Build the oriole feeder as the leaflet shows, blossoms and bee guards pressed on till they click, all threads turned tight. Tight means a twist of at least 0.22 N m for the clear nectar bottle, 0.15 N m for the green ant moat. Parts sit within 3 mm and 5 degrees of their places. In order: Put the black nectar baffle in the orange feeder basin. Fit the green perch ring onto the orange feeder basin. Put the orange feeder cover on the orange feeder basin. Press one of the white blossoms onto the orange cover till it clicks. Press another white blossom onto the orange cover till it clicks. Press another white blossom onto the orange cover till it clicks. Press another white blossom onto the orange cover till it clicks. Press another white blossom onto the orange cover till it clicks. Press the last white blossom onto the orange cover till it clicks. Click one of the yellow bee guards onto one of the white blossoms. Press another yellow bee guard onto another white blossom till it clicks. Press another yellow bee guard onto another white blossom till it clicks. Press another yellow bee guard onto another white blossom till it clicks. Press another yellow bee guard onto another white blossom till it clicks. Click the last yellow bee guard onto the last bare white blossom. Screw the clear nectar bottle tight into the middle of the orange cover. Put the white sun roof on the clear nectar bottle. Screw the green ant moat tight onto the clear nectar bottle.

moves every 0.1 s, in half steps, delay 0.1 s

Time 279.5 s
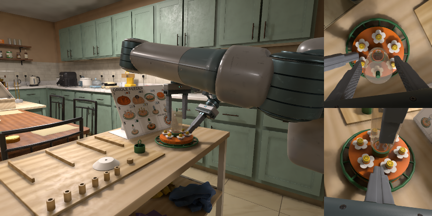C509 R534577490433570474464500593000e663520506 L518558484500600500411500454075e479488408

L500472500
L500460497
L500442497
L498430496
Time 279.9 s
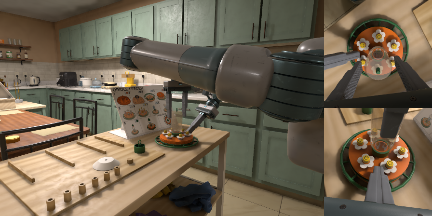C509 R534577490433570474464500593000e663520506 L519554484500600500411500454075e480487408

L494424495500498500500
L488424486500494500503
L475432474500488500500
L456446456500482500506
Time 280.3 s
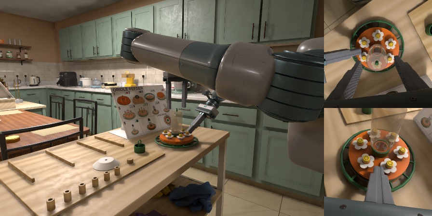C509 R534577491433570474464500593000e663520506 L518542483500600501412500452078e480481407

L435462437499472499500
L416478420499466499504e442488419
L403488407500460500500e434492403
L394496399500456500504e431500392
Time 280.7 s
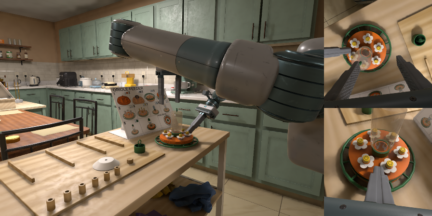C509 R534577490433570474464500593000e663520506 L507536474500600500420500440085e474477398

L393502395500454500500e434506389
L391508397499452499504e439512389
L396522398499452499500e445520392
L400538402499452499504e451528394
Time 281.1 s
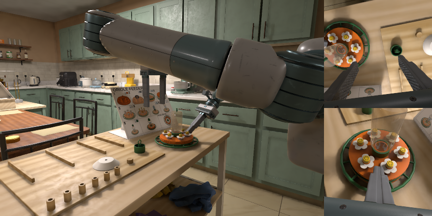C509 R533577490433570474464500593000e663520506 L490536458500600501438501421093e463477379

L404556406499454501500
L408570411499454501504
L410582414499454501500
L412588416500452500504
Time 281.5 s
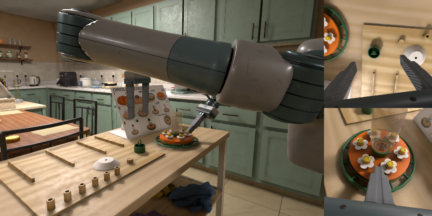C509 R533577490433570474464500593000e663521506 L474545443500600500461500408101e455482362

L413592414500452500500
L413592417500454500503e481546414
L418590421500456500500
L424586426500458500500
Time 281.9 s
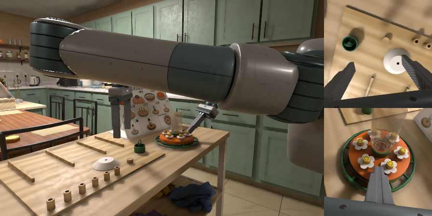C509 R533577490433570474464500593000e663521506 L460560430500600500486500401108e450491346

L435576437499464501500
L451566449499472501500
L466550466499482501500
L481534479500490500503
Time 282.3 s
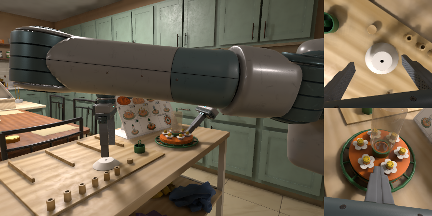C509 R533577490433570474464500593000e663521506 L449573420500600500505500400108e449497336

hold
L498506496
hold
hold
